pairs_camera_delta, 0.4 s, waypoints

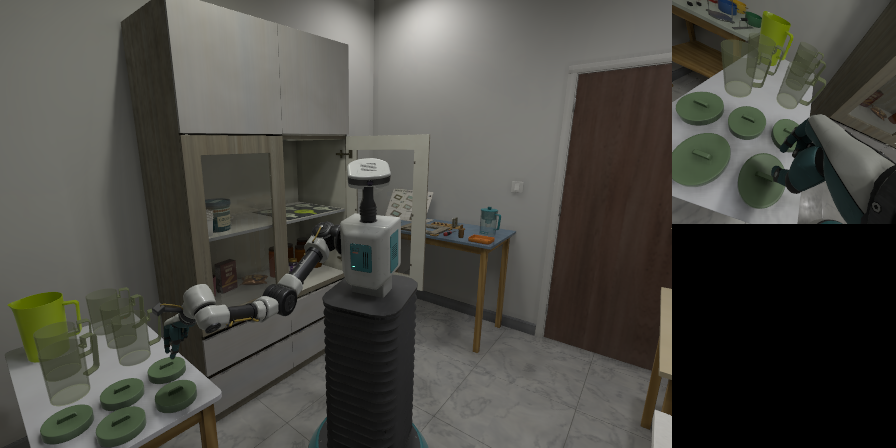R -504 388 1059, -17 98 4, -70 -16 70, 13, tips 15 27 124, 15 66 126, 6 44 74, -10 40 66, -21 39 60. Base. Camera 1558, -1 -97 -23

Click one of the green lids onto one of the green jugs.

position x=+2 y=+123 z=+31 rotation rx=+0.1 ry=-1.6 rz=-0.6 thumb thumb_x=+0 thumb_y=+0 thumb_z=+0 index index_x=+0 index_y=+0 index_z=+0 middle middle_x=+0 middle_y=+0 middle_z=+0 little little_x=+0 little_y=+0 little_z=+0 | base forward=+0 left=+0 turn_left=+0.0
